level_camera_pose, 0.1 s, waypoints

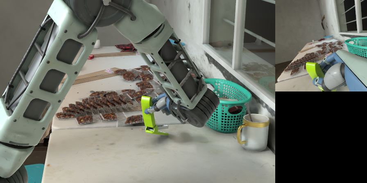R 33 437 1216, -76 52 39, 35 -18 92, 8, tips 13 28 104, 19 49 104, 5 48 105, -9 36 47, -18 35 43. Camera 562, 0 30 95, 100 0 0
R508609554424552539535482592008t500500500i500500500m500500500r500500500l500500500

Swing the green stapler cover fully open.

R507611553426551543534473590000t504538478i496479488m499480487r501499500l501499501
